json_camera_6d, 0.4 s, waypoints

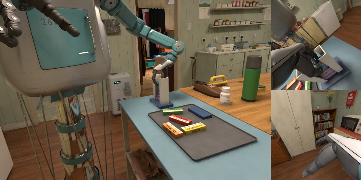R -140 -94 276, 69 72 -5, -38 31 -88, 96, tips 15 -12 123, 21 106 124, 4 106 125. L 148 -46 1029, 3 95 31, 95 -13 30, 31, tips 15 -25 124, 21 -70 125, 4 -71 125. Base. Camera 416, -7 -95 -30
{"right": {"position": [-0.140, -0.094, 0.276], "rotation": [0.614, -0.625, -0.482, -0.375, 0.305, -0.875], "gripper": 0.096, "thumb": [0.015, -0.012, 0.123], "index": [0.021, 0.106, 0.124], "middle": [0.004, 0.106, 0.125]}, "left": {"position": [0.148, -0.046, 1.029], "rotation": [-0.322, -0.279, 0.905, 0.946, -0.130, 0.297], "gripper": 0.031, "thumb": [0.015, -0.025, 0.124], "index": [0.021, -0.070, 0.125], "middle": [0.004, -0.071, 0.125]}, "base": [0.000, 0.000, 0.000]}

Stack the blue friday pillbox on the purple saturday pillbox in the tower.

{"right": {"position": [-0.140, -0.094, 0.276], "rotation": [0.614, -0.626, -0.482, -0.375, 0.305, -0.875], "gripper": 0.096, "thumb": [0.015, -0.012, 0.123], "index": [0.021, 0.106, 0.124], "middle": [0.004, 0.106, 0.125]}, "left": {"position": [0.152, 0.000, 1.043], "rotation": [-0.322, -0.279, 0.905, 0.946, -0.134, 0.295], "gripper": 0.016, "thumb": [0.016, -0.037, 0.121], "index": [0.021, -0.062, 0.124], "middle": [0.004, -0.067, 0.123]}, "base": [0.000, 0.000, 0.000]}
